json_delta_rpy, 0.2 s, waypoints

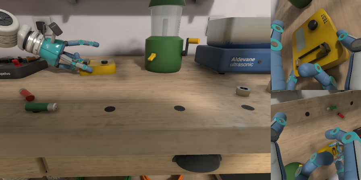R 382 -9 1077, 4 41 -91, 78 55 29, 121, tips 0 -68 123, 30 0 123, 0 66 123, 18 0 82. L 614 160 903, 34 -80 -50, -92 -39 1, 97, tips 0 53 125, 72 0 123, 0 -57 124, 17 0 79. Head 0 23. Camera 171 0 1002, 92 0 -39, 0 -100 0

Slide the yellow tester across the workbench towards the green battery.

{"right": {"position": {"x": 15.2, "y": -5.2, "z": -12.1}, "rotation": {"roll": 4.3, "pitch": 3.3, "yaw": -7.4}, "grip": 0.95, "index": {"index_x": 0.1, "index_y": 0.0, "index_z": -0.1}, "middle": {"middle_x": 0.0, "middle_y": -0.4, "middle_z": 0.1}, "ring": {"ring_x": -0.7, "ring_y": 0.0, "ring_z": -2.9}}, "left": {"position": {"x": -35.2, "y": -0.3, "z": 0.4}, "rotation": {"roll": 0.0, "pitch": -0.4, "yaw": -7.5}, "grip": 0.65, "thumb": {"thumb_x": 0.0, "thumb_y": -11.4, "thumb_z": 0.4}, "index": {"index_x": 1.5, "index_y": 0.0, "index_z": -0.2}, "middle": {"middle_x": 0.0, "middle_y": 18.3, "middle_z": 0.5}, "ring": {"ring_x": -0.1, "ring_y": 0.0, "ring_z": 0.2}}, "head": {"pan": 0.1, "tilt": 0.0}}
